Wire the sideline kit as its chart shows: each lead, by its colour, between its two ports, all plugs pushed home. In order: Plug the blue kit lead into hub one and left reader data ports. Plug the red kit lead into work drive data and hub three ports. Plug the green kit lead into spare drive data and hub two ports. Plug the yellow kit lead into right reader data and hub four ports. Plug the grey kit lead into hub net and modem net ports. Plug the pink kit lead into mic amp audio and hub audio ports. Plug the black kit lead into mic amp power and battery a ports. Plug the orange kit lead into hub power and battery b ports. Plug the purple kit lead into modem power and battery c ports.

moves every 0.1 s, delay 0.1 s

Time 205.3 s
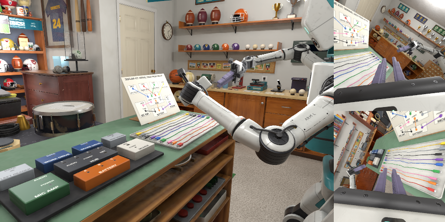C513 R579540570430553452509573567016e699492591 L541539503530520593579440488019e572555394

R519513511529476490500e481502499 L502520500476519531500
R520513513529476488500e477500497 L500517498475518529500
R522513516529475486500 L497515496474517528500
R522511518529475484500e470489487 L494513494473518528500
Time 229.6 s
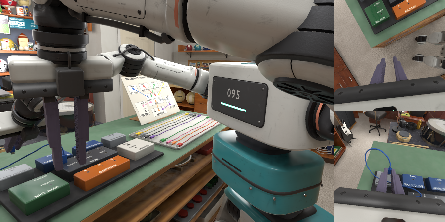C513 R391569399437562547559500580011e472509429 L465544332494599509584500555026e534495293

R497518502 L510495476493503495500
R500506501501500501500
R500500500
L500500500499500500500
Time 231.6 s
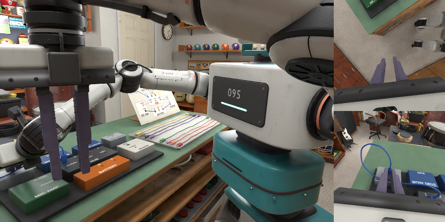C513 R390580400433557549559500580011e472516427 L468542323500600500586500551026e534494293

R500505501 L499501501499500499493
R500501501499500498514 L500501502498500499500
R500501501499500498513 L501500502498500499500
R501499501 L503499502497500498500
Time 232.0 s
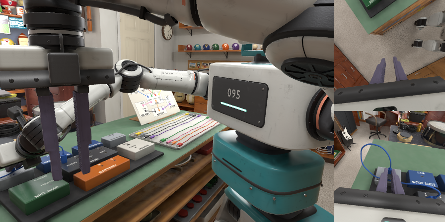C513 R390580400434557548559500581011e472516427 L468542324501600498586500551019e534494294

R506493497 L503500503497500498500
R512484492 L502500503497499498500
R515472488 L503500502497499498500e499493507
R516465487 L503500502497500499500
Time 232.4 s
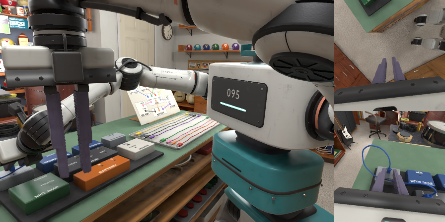C513 R392577399434558548559500581024e472513428 L469542325504600494586500552019e532493296

R515463493498496498500 L503500503497500499500e500492507
R512466499497491495500 L503500502497500498500e500493508
R509475507496486492500 L502499503497500498500
R507485512495481490493 L503500503497500498500
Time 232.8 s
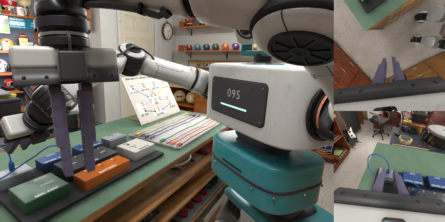C513 R399562395433561542554500584024e473502433 L471542326506599490585500552019e532489299

R507490515495479489500 L503500502497499498500
R508491514495478488500 L503500503497500498500e500493507
R507491514496478488500 L503500503497500499500e501491508
R507491514498478487500 L503500502497500499500e500493508
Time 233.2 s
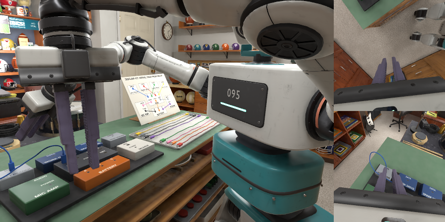C513 R402556401435574517526500597017e474495458 L472542327509599486585500552019e531488302

R507492514499478487500 L502500502497500498500e499494509
R507491514499478487500 L502500502497500498500e499494509
R507491515501478487500 L503500503497500498500e500494508
R507491514502478488500 L503500503497499498500e500495509
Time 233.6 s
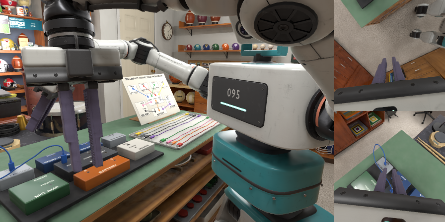C513 R405552407448585496493500600017e478496475 L473542328512598481585500553019e531485306

R507492514503478488500 L502500502497499498500
R507492514504478488500 L502500502
R507492514505477488500 L503500502497500499500
R508491514507477489500 L504500502497500498500e500495509
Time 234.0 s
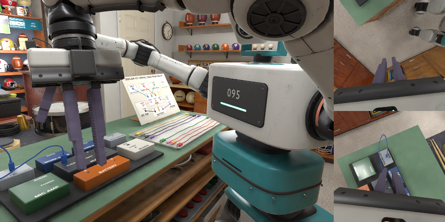C513 R408548414470594485457501590017e478498478 L474542329514596477585500553019e530483309

R508491514508478490500 L503500502497500498500e500493511
R507492514508479490500 L502500502497500498500e500494510
R506493512507481491500 L502501502
R505494510507484494500 L502501502498500499500
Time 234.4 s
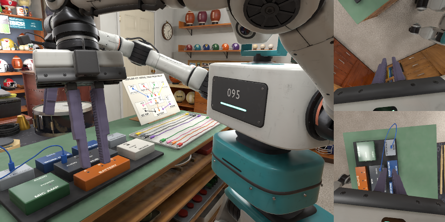C513 R411544420488599488433500574017e476497473 L475542330517595473585500553019e530481313

R503496506504490497500
R501498503502497499500
hold
hold
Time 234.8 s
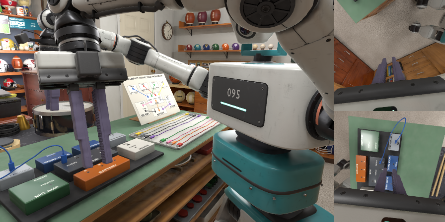C513 R412543423495600493422500562017e475496468 L476542330518594471585500553019e530481314

B499500500
B492500494
B481500484
B467501472
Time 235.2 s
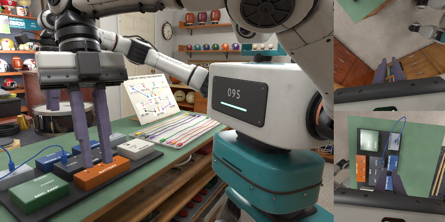C513 R414543425495600494423500564017e480496471 L477543332518594471585500552019e532481316

L502498503 B455501462
R502499502 B446502454
B441503450
B438503447
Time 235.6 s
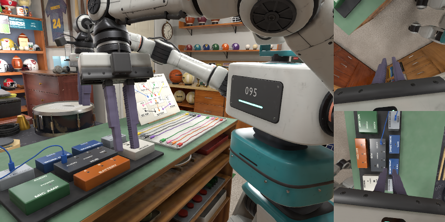C513 R434543448494600494430500571017e502496485 L487542349515594469590500543019e539481326

R501499499 L500500500500500500500 B439503447
B443503450
B449502456
L499501498 B458502465
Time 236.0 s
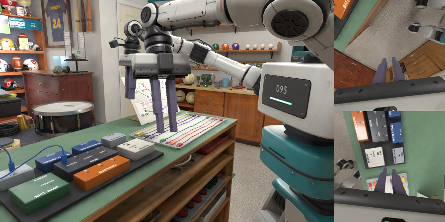C513 R473542481493600495443500582017e551496507 L508542374509594467596500527019e556481344

B470501475
R498501499 B484500485
R497502498 L498501499 B496500493
R497502499 L498501499 B504500491
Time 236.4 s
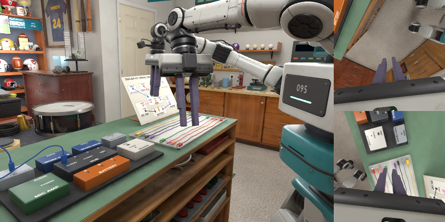C513 R490542491492600495449500586017e565496511 L517542382507594467598500520019e562481348

B508500482
L500500501 B511500469
R501500502 B514499458
B517499449
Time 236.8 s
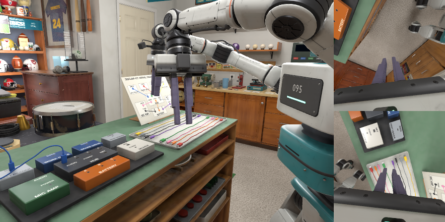C513 R491542500493600496455500589017e569496517 L511542390504594466599500514019e552481355

R500501502 B520499442
L500500501 B523499435
B525498429
B526498425
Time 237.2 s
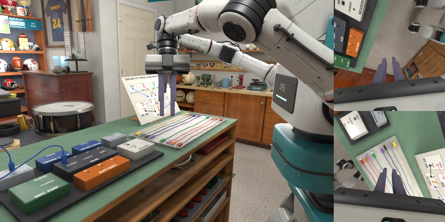C513 R501543526492600498472500596017e581496529 L501542414498594466600500495019e533481373

R501500500 L500500501 B527498422
R501499500 B527498421
B527498422
B526498425
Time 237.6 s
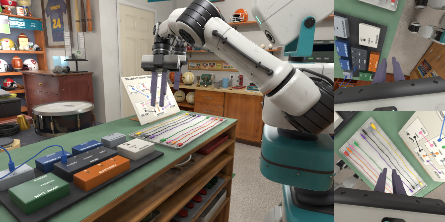C513 R521543556492600500495500600017e599496540 L494542448491594467596500472019e515481400

B525498428
B523499433
B521499440
R500500499 B518499448
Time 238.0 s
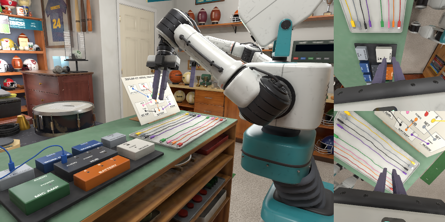C513 R544543579492600501517500599017e616496546 L494542478484594470588500452019e506481426

R499500499 B515499457
L500500499 B511500467
B508500478
R499499499 B504500489
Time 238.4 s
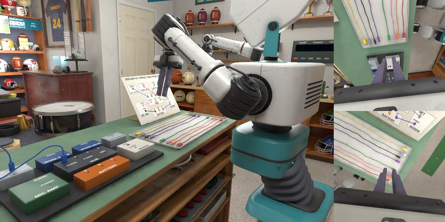C513 R559543589492600502528500596017e625496547 L497542495480594472581500442019e503481440

R498500499 L499500499
R499500499
hold
hold
